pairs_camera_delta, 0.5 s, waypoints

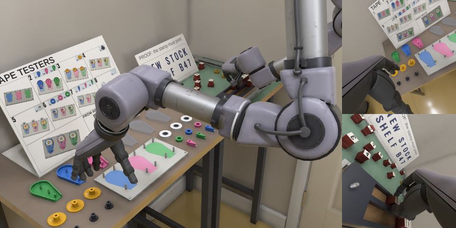R 240 -119 1465, 30 51 80, -61 -54 58, 8, tips 15 30 124, 22 61 126, 5 45 62, -12 42 56, -28 40 51. L -128 129 847, 20 88 43, 82 9 -56, 96, tips 15 12 123, 26 -105 124, 5 -106 125, -16 -106 122, -40 -102 103. Base. Camera 708, -2 -86 -51

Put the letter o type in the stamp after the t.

R: position x=-24 y=-34 z=-5 rotation rx=-4.3 ry=-3.5 rz=+1.3 grip=+6 thumb thumb_x=+0 thumb_y=-4 thumb_z=+0 index index_x=+0 index_y=+5 index_z=+0 middle middle_x=+0 middle_y=-1 middle_z=+11 ring ring_x=+0 ring_y=-2 ring_z=+10 little little_x=+1 little_y=-3 little_z=+8 | L: position x=+0 y=+0 z=+0 | base forward=+0 left=+0 turn_left=+0.0
